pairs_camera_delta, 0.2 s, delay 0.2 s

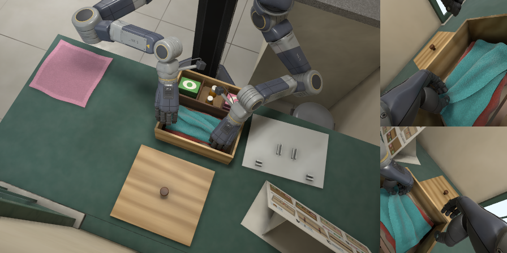R -63 -50 1051, -7 36 93, 1 93 -36, 47, tips 15 16 124, 21 78 125, 4 78 125, -13 78 122, -28 80 109. L 103 43 1153, -4 30 95, 64 -73 25, 8, tips 16 -37 123, 20 -58 124, 4 -62 124, -12 -58 122, -28 -60 110. Base. Camera 1130, 7 -36 -93

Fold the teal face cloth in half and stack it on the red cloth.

R: position x=+0 y=+0 z=+0 grip=-1 index index_x=+0 index_y=+0 index_z=+0 middle middle_x=+0 middle_y=+0 middle_z=+0 ring ring_x=+0 ring_y=+0 ring_z=+0 little little_x=+0 little_y=+0 little_z=+0 | L: position x=+1 y=+1 z=+2 rotation rx=+0.0 ry=+0.0 rz=+0.0 grip=+3 thumb thumb_x=-1 thumb_y=+3 thumb_z=+1 index index_x=+1 index_y=+0 index_z=+1 middle middle_x=+0 middle_y=+2 middle_z=+1 ring ring_x=+0 ring_y=+2 ring_z=+0 little little_x=+0 little_y=+4 little_z=+0 | base forward=+0 left=+0 turn_left=+0.0
